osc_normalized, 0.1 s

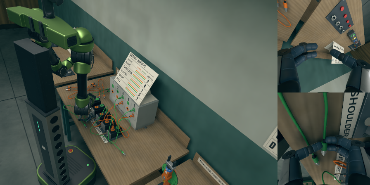R 198 -84 -2, 0 -12 -99, 94 -34 4, 6, tips 0 -11 125, 12 12 128, -12 13 130. L 572 421 344, 33 41 -85, -37 88 29, 30, tips 0 24 129, 12 -23 131, -12 -23 131. Base. Camera -696 -1148 1359, 69 43 -59, 59 -80 11

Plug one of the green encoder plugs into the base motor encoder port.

[0.000, 0.000, 0.000, 0.000, 0.000, 0.000, 1.00, 0.000, 0.000, 0.000, 0.000, 0.000, 0.000, 0.000, 0.000, 0.000, 0.000, 0.000, 0.000, 0.000, 0.000, 0.000, 0.52, 0.000, 0.000, 0.000, 0.000, 0.000, 0.000, 0.000, 0.000, 0.000, 0.000, 0.000, 0.000]
